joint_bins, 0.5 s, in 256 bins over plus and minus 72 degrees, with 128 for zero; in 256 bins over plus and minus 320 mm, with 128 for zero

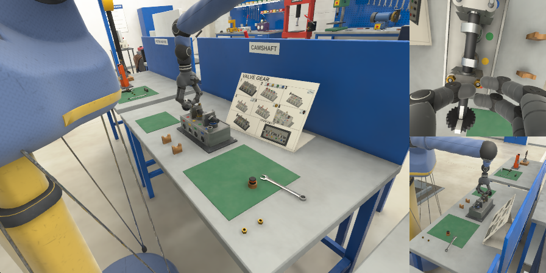R joints 91 27 -113 113 -69 -9 18, 638 -72 151, 1 0 -100, -91 41 -1, 1, tips 0 -15 159, 15 13 161, -15 4 157. Torso joints 876. Camera -250 -681 539, 75 46 -47, 48 -87 -10

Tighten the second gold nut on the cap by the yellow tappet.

122 130 136 126 122 127 218 0 128 128 128 128 128 128 128 128 128 128
